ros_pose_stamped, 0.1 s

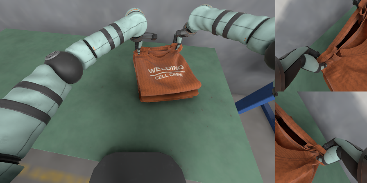R 720 -220 92, -12 -2 -99, 98 16 -12, 2, tips 11 35 103, 17 49 105, 4 50 105. L 684 -4 91, -12 0 -99, -99 -2 12, 0, tips 16 -35 103, 20 -49 105, 3 -47 104. Base. Head 0 45. Camera 188 -1 470, 53 0 -85, 0 -100 0
right_pose: {position: {x: 0.7200, y: -0.2205, z: 0.0919}, orientation: {x: -0.646, y: -0.761, z: 0.045, w: 0.040}}
right_gripper: {position: 0.0021}
right_thumb: {thumb_x: 0.0114, thumb_y: 0.0350, thumb_z: 0.1028}
right_index: {index_x: 0.0171, index_y: 0.0493, index_z: 0.1048}
right_middle: {middle_x: 0.0039, middle_y: 0.0500, middle_z: 0.1047}
left_pose: {position: {x: 0.6842, y: -0.0038, z: 0.0911}, orientation: {x: 0.714, y: -0.697, z: -0.042, w: 0.042}}
left_gripper: {position: 0.0003}
left_thumb: {thumb_x: 0.0156, thumb_y: -0.0353, thumb_z: 0.1028}
left_index: {index_x: 0.0200, index_y: -0.0490, index_z: 0.1052}
left_middle: {middle_x: 0.0033, middle_y: -0.0475, middle_z: 0.1037}
base: {forward: 0.0000, left: 0.0000, turn_left: 0.000}
head: {pan: 0.001, tilt: 0.786}

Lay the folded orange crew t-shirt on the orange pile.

right_pose: {position: {x: 0.7226, y: -0.2206, z: 0.0892}, orientation: {x: -0.647, y: -0.761, z: 0.042, w: 0.036}}
right_gripper: {position: 0.0000}
right_thumb: {thumb_x: 0.0149, thumb_y: 0.0511, thumb_z: 0.0958}
right_index: {index_x: 0.0169, index_y: 0.0373, index_z: 0.0998}
right_middle: {middle_x: 0.0041, middle_y: 0.0431, middle_z: 0.1014}
left_pose: {position: {x: 0.6871, y: -0.0038, z: 0.0878}, orientation: {x: 0.714, y: -0.698, z: -0.039, w: 0.038}}
left_gripper: {position: 0.0000}
left_thumb: {thumb_x: 0.0151, thumb_y: -0.0513, thumb_z: 0.0958}
left_index: {index_x: 0.0171, index_y: -0.0361, index_z: 0.1000}
left_middle: {middle_x: 0.0038, middle_y: -0.0433, middle_z: 0.1021}
head: {pan: 0.001, tilt: 0.784}
